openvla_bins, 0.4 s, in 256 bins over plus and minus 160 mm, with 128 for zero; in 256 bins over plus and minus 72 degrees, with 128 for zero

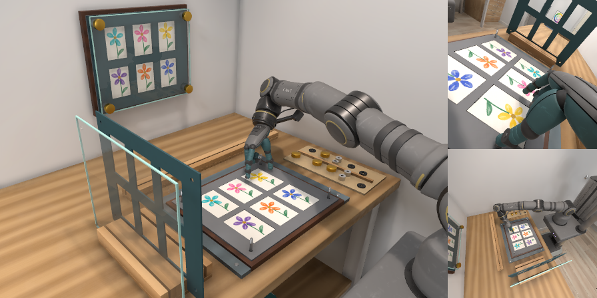R 90 53 940, 12 98 18, -72 21 -66, 52, tips 13 -4 104, 12 83 105, 5 37 61. Base. Camera 511, 2 -89 -45

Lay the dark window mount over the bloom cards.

129 117 122 128 128 128 164 128 128 128 128 128 128 128 128 129 128 128 128
